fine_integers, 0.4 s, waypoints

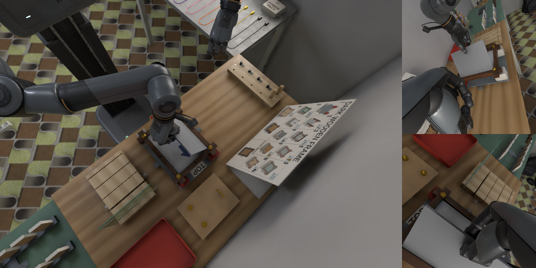R 604 39 170, 0 43 -90, 1 -90 -43, 4, tips 16 35 124, 24 55 126, 6 56 124, -14 43 56. L 478 347 246, -1 0 -100, -51 86 0, 0, tips 15 -42 106, 24 -51 108, 6 -44 69, -13 -41 62. Base. Camera 817 -63 805, -22 26 -94, 68 74 4
60411,3887,16977,-26963,-126,-85,364,1641,3518,12379,2418,5510,12576,560,5555,12390,-1358,4303,5605,47775,34702,24612,8345,-30184,10,0,1452,-4206,10602,2430,-5104,10844,560,-4379,6875,-1326,-4077,6168,0,0,0

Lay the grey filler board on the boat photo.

60516,480,11923,-26953,-141,-71,3146,1640,2159,12381,2530,7142,12481,560,7036,12492,-1355,4029,6291,47809,34678,24612,8344,-30182,-1,0,1642,-4248,10598,2430,-5106,10735,560,-4379,6865,-1328,-4079,6168,-1,0,2
